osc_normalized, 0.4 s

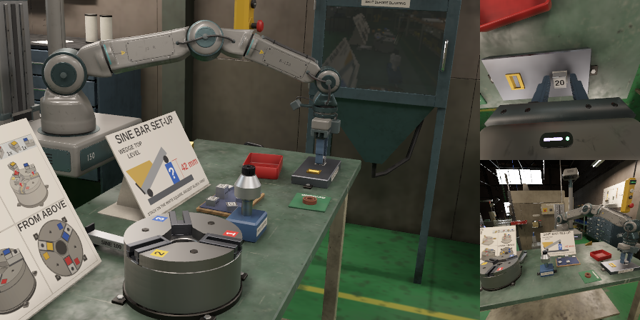R 712 276 44, 0 0 -100, 0 100 0, 37. Base. Camera 1013 -1319 519, -31 90 -29, 94 33 4

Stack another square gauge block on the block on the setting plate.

[-0.041, -0.135, 0.219, 0.000, 0.001, -0.070, 0.32, 0.000, 0.000, 0.000]
